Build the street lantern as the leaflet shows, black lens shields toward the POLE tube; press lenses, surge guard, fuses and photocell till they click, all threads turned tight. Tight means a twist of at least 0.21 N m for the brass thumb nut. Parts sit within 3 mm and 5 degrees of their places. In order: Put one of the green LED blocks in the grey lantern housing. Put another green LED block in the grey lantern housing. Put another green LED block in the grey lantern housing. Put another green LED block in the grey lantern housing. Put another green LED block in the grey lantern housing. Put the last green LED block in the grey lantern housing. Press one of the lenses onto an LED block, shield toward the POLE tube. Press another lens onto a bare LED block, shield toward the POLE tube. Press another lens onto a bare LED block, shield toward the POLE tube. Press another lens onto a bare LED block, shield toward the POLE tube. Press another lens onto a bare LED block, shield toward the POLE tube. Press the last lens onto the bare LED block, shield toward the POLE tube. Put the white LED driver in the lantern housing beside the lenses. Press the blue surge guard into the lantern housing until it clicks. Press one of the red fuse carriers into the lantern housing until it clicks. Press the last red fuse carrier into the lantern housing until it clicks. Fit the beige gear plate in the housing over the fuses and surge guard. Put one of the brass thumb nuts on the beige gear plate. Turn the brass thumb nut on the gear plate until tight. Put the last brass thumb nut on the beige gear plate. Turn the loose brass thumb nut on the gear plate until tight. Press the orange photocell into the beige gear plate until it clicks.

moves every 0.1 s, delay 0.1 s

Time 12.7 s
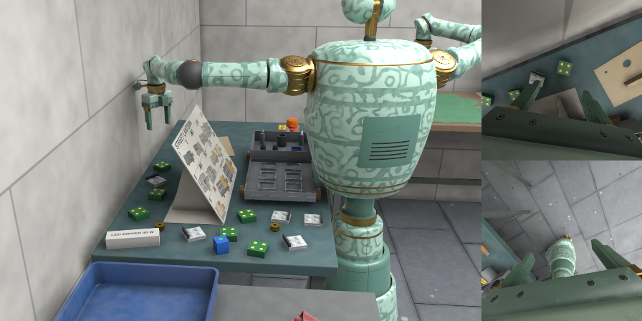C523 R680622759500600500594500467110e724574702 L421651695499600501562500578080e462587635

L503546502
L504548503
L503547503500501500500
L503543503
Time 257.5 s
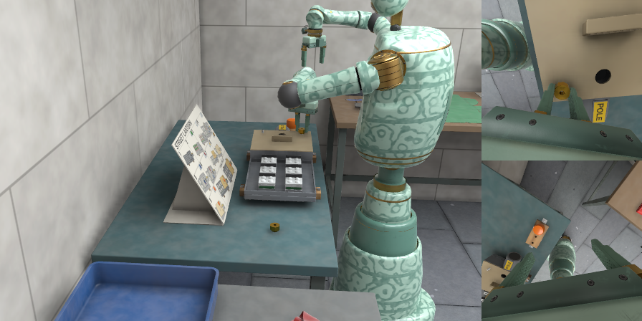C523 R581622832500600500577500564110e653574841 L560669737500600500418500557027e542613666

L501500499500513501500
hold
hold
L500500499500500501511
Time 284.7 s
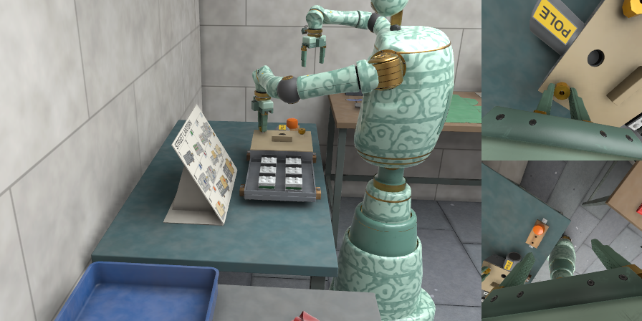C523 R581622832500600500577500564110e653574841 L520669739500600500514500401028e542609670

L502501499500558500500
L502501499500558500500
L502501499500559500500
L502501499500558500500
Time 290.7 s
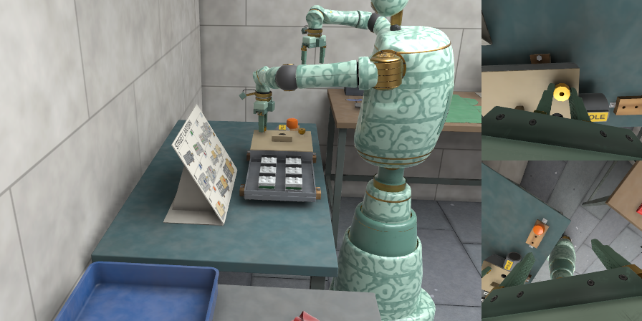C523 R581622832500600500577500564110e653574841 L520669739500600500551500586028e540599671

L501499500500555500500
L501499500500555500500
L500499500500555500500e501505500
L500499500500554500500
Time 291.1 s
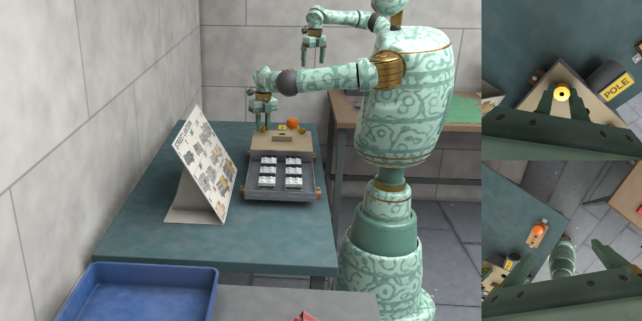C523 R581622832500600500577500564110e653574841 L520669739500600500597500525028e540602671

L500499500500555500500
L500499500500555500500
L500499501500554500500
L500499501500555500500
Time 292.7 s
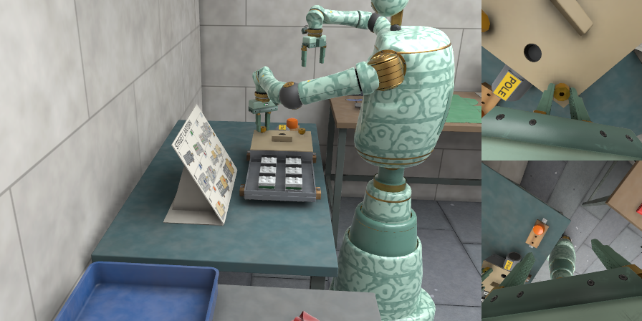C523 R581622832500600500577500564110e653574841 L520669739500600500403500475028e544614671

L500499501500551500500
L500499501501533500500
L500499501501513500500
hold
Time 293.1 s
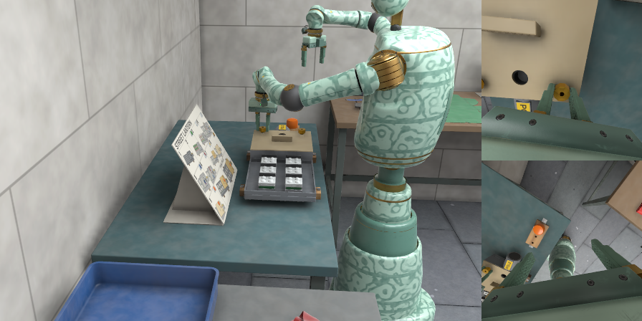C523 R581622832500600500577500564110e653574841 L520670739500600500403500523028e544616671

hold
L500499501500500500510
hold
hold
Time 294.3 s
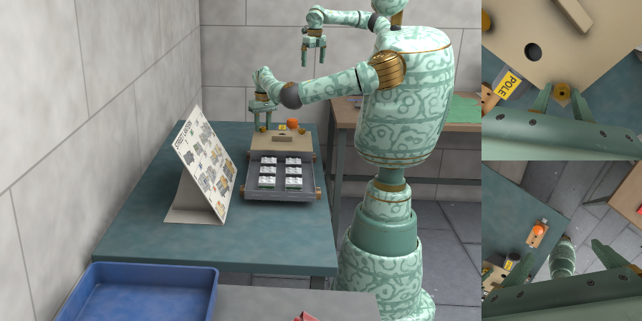C523 R581622832500600500577500564110e653574841 L520669739500600500420500440038e543613671

L501500499500445500500
L500499499500445500500e497492498
L500499500500446500500
L501499500500445500500
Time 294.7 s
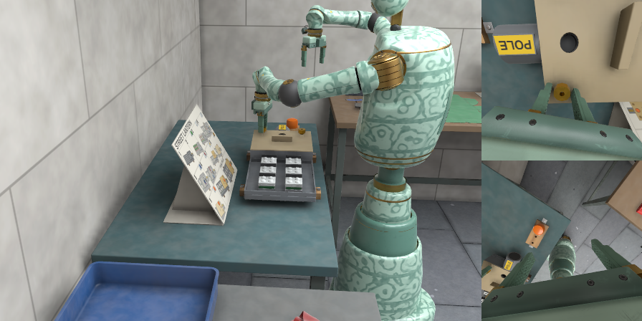C523 R581622832500600500577500564110e653574841 L520669739500600500486500401038e542610670

L501499500500445500500
L500499500500445500500
L500500500500446500500
L501500500500445500500
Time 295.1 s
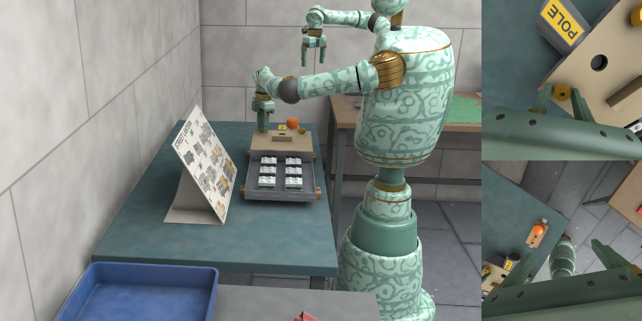C523 R581622832500600500577500564110e653574841 L520669739499600500560501420038e542608670

L501499499500445500500e497489500
L500499499500445500500
L500499499500446500500
L501500500500444500500
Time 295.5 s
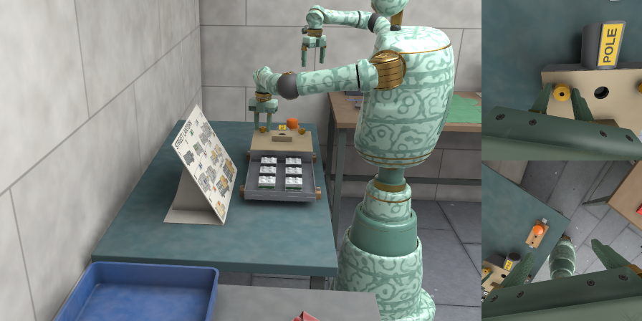C523 R581622832500600500577500564110e653574841 L520669739499600500599501485038e541604670

L501499500500444500500
L500499500500446500500
L500499500501446500500
L501500499501445500500
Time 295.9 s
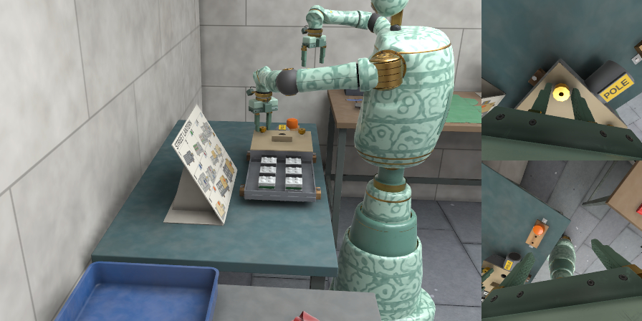C523 R581622832500600500577500564110e653574841 L520669739499600500580501560038e540601671

L501500499500445499500
L500500499500446499500
L500499500500445500500e500488502
L501499500500446500500
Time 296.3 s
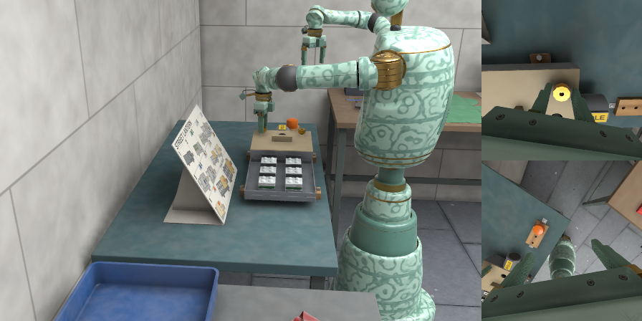C523 R581622832500600500577500564110e653574841 L520669739500600500514500599038e540597672

L501499500500446500500
L500500499500449500500
L500500499500466500500
hold
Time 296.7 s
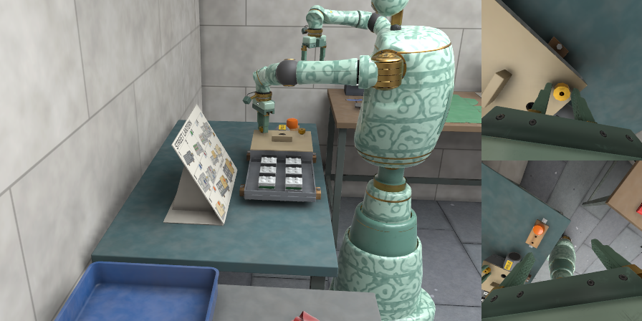C523 R581622832500600500577500564110e653574841 L520669739500600500449500586038e540594673

L501499500500498500500
L500499500500500500462
hold
hold
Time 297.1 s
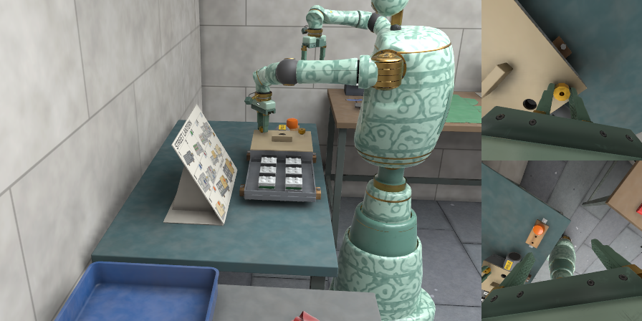C523 R581622832500600500577500564110e653574841 L520669739500600500448500585028e540594673

hold
L500500500500504500500
L500500500500522500500
L500500500501542500500
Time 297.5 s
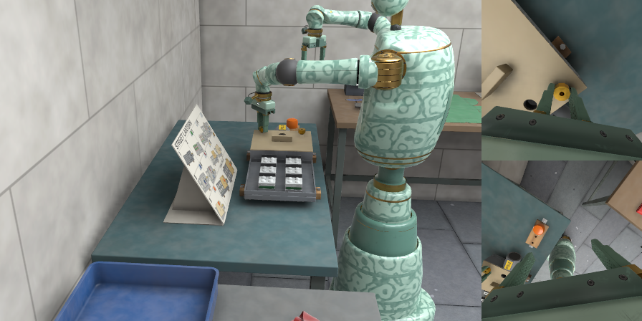C523 R581622832500600500577500564110e653574841 L520669739500600500458500591028e540594673

L500500500501552500500
L500500500500554500500
L500500500500555500500e500506498
L500500500500555500500
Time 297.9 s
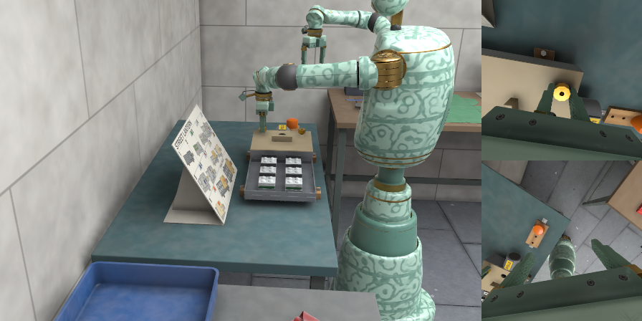C523 R581622832500600500577500564110e653574841 L520669739500600500533500594028e540598672

L500500500500554500500
L500500500501555500500
L500500501501555500500
L500500501500555500500
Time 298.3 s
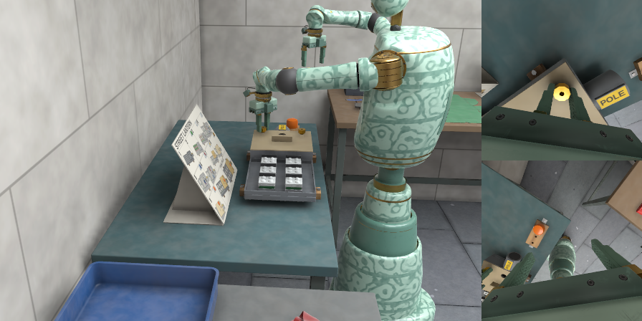C523 R581622832500600500577500564110e653575841 L520669739500600500590500544028e540602671

L500500501500555500500
L500499500500554500500
L500499500500555501500
L500499500500555501500
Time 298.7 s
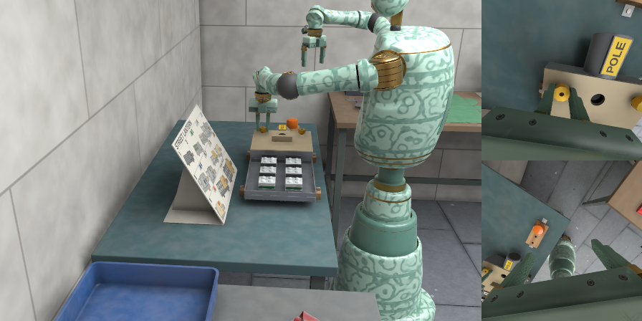C523 R581622832500600500577500564110e653575841 L520670739500600500595500468027e541606670

L500499500500555500500
L500499500500555500500e502505499
L500499500501555500500
L500499500500555500500
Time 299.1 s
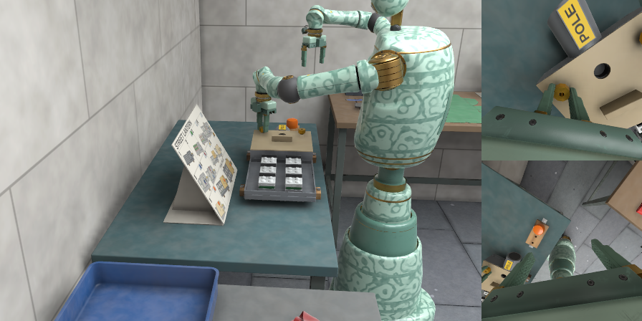C523 R581622832500600500577500564110e653574841 L520670739500600500544500410027e542608670

L500499500500555500500
L500499501501555500500
L500499501501555500500
L500499501500554500500
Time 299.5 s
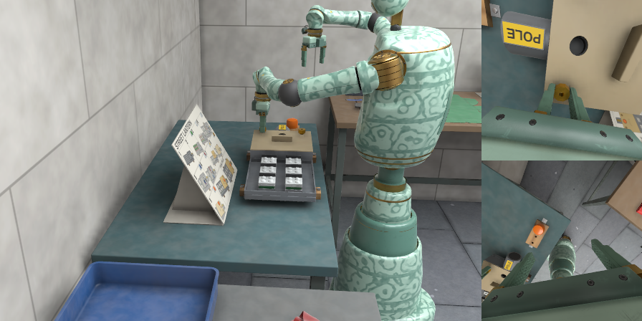C523 R581622832500600500577500564110e653574841 L520670739500600500467500406027e543612670

L500499501500554500500
L500499501501554500500
L500499501501555500500e501503500
L500499501500554500500
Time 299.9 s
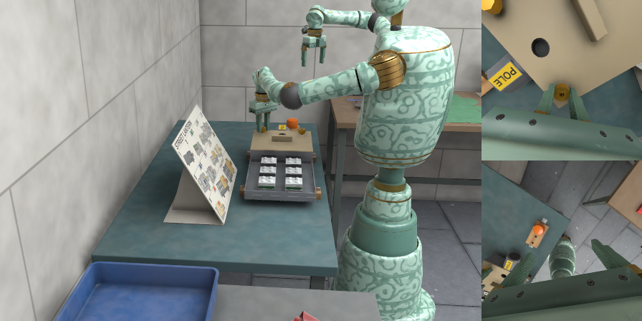C523 R581622832500600500577500564110e653574841 L520670739500600500410500456027e544614670

L500499501500554500500
L500499501500551500500
L500499501500533500500
hold
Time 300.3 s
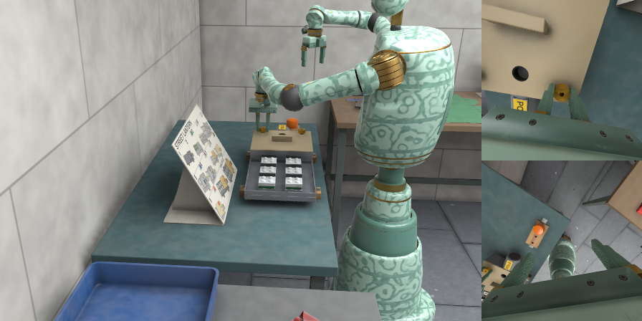C523 R581622832500600500577500564110e653574841 L520670739500600500402500520027e544616671

L500499501500502500500
hold
L500499501500500500511
hold
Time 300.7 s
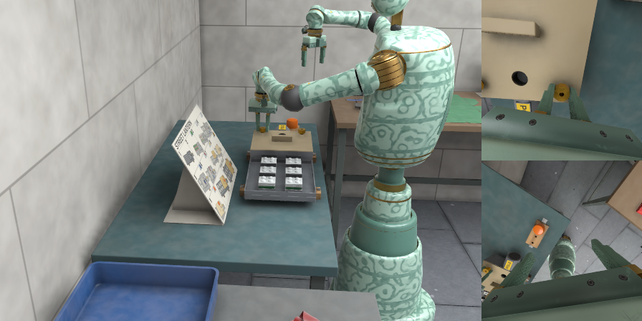C523 R581622832500600500577500564110e653574841 L520670739500600500403500523038e544616671

hold
hold
L501500499500496500500
L501500500500478500500
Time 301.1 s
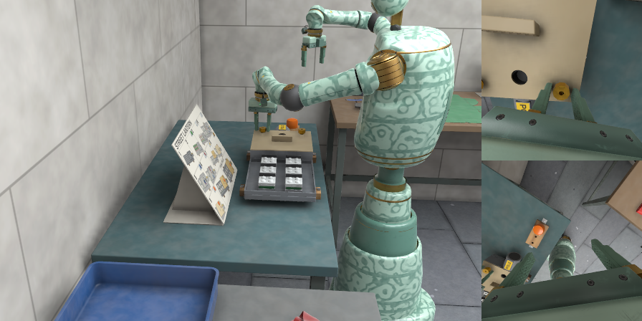C523 R581622832500600500577500564110e653574841 L520670739500600500402500521038e544615671

L501500500500458500500
L500499500501448500500
L500499499501446500500
L500499499500445500500
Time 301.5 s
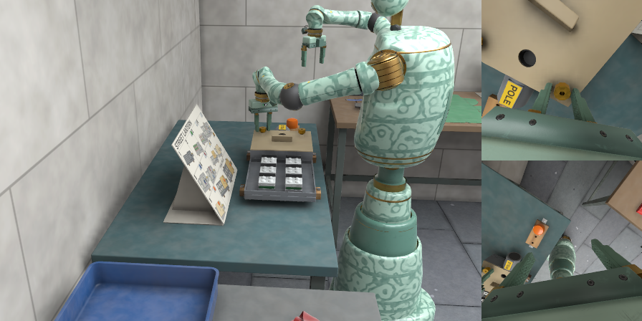C523 R581622832500600500577500564110e653574841 L520670739500600501411500455038e544614670

L501500500500445500500
L501500500500445500500
L500499500500446500500
L500499500500445500500e497490500
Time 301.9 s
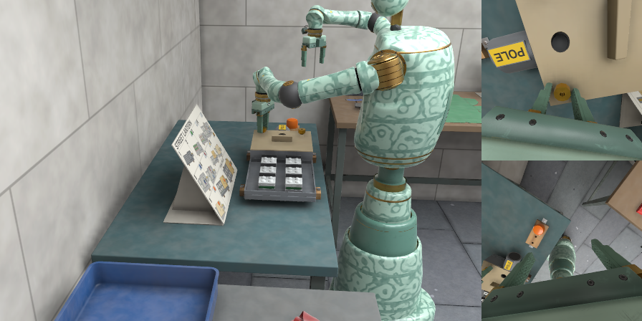C523 R581622832500600500577500564110e653574841 L520670739499600500468500405038e543612670

L501500500500445500500
L501499499500446500500
L501499500500446499500
L500499500500446500500
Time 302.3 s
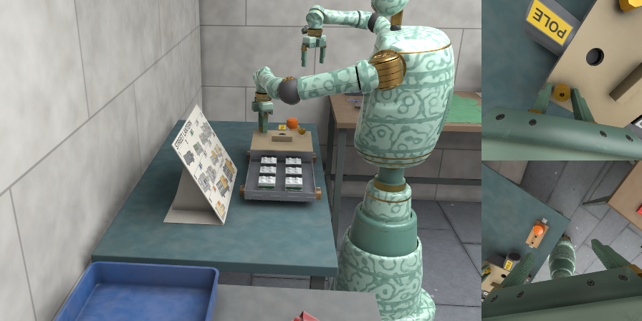C523 R581622832500600500577500564110e653574841 L520670739500600500545500411038e542608670

L500500500500446500500
L501500499500446500500
L500499499501445500500
L500499499500444500500
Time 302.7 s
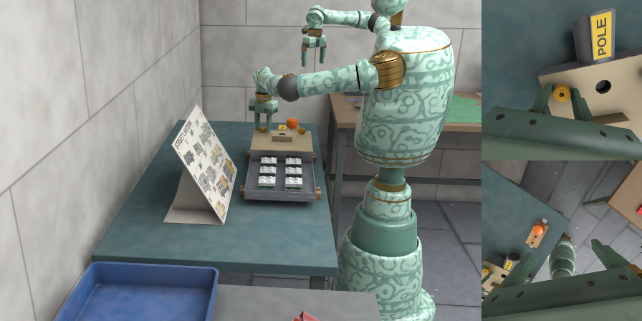C523 R581622832500600500577500564110e653574841 L520670739499600500595501468038e541606670

L500500500500445499500
L501500500500446500500
L501499500500445500500e498488501
L501499499500444500500
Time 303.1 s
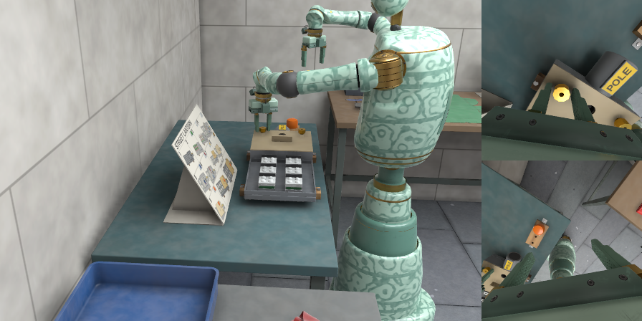C523 R581622832500600500577500564110e653574841 L520670739499600500589501545038e540602671

L500499500500446500500
L500500500500445500500
L500500500500445500500
L501499499500446500500
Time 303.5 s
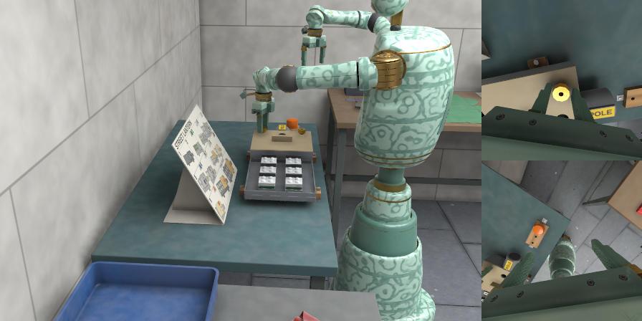C523 R581622832500600500577500564110e653574841 L520670739499600499532501595038e540598672

L501499499501445500500
L500500499501445500500
L500500499500449500500
L501499500500467500500
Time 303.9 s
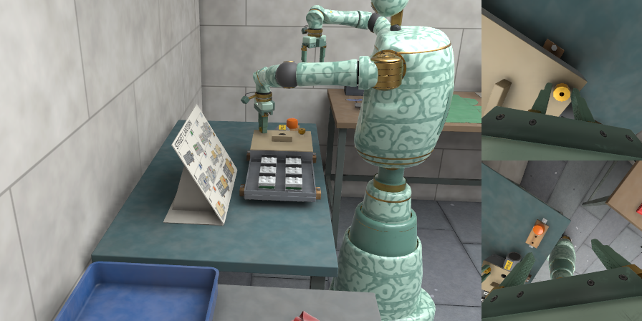C523 R581622832500600500577500564110e653574841 L520670739500600500457500590038e540595672

hold
L500499500500498500500
L500499499500500500462
hold
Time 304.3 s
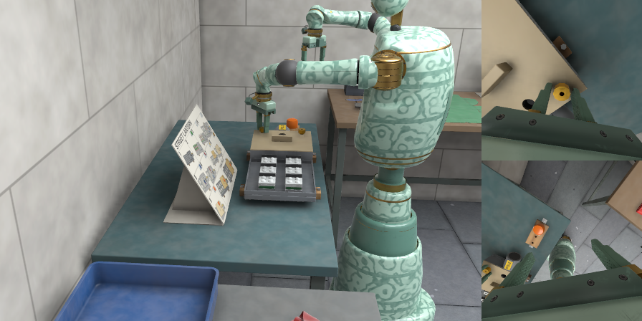C523 R581622832500600500577500564110e653574841 L520670739500600500447500585029e540594673

hold
hold
L500500500500504500500
L500500500500522500500
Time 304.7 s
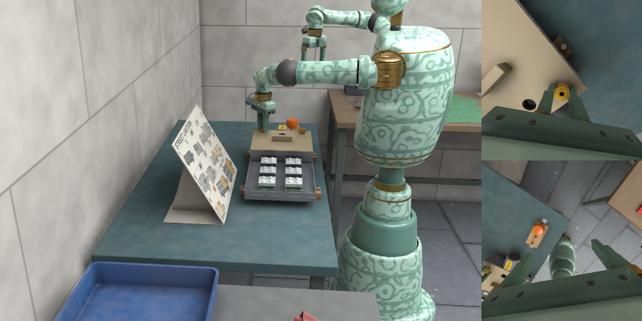C523 R581622832500600500577500564110e653574841 L520670739500600500448500586027e540594673

L500500500500542500500e500505499
L500500500500553500500
L500500500500554500500
L500500500500554500500
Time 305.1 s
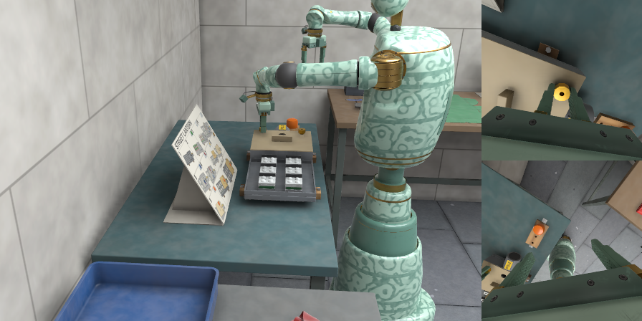C523 R581622832500600500577500564110e653575841 L520670739499600500513500599027e540597672

L500500500500555500500
L500500500500555500500
L500500500500554500500
L500500501500555500500
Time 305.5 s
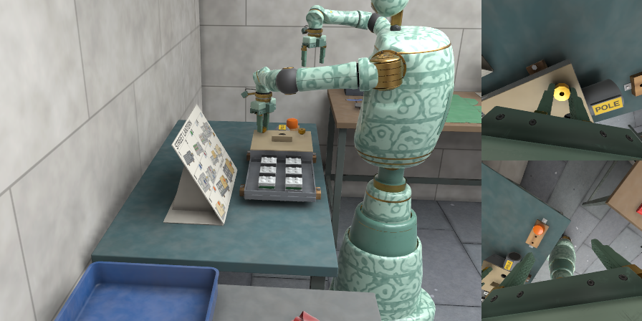C523 R581622832500600500577500564110e653575841 L520670739500600500579500561027e540602671

L500500501500555500500
L500500501500555500500
L500499501500555500500e502506500
L500499501500554500500
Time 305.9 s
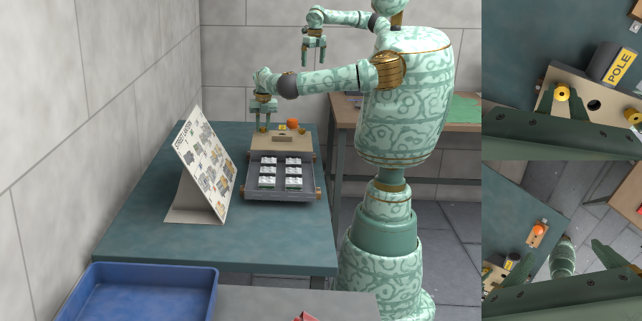C523 R581622832500600500577500564110e653574841 L520670739500600500599500488027e541605670

L500499501500555500500
L501499501500556500500
L501499501500555500500
L501499501500555500500
